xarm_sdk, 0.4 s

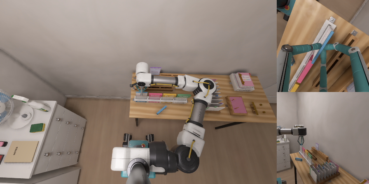R 485 -15 171, -4 0 -100, 100 0 -4, 1, tips 0 -9 198, 4 4 198, -5 4 198. Base. Camera 68 -4 1063, 42 1 -91, 3 -100 0
arm.set_servo_cartesian([485.1, -14.8, 171.1, -177.7, 0.1, 90.0])
arm.set_gripper_position(6)
arm.move_thumb(0.0, -9.4, 198.3)
arm.move_index(3.5, 4.1, 198.5)
arm.move_middle(-4.7, 4.1, 197.6)
base.move(0.0, 0.0, 0.0)

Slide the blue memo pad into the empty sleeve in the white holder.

arm.set_servo_cartesian([485.4, -14.7, 139.1, -177.9, 0.0, 90.0])
arm.set_gripper_position(1)
arm.move_thumb(0.0, -1.4, 195.8)
arm.move_index(-6.0, -3.4, 193.9)
arm.move_middle(4.8, -1.9, 193.7)
base.move(0.1, -0.2, 0.0)
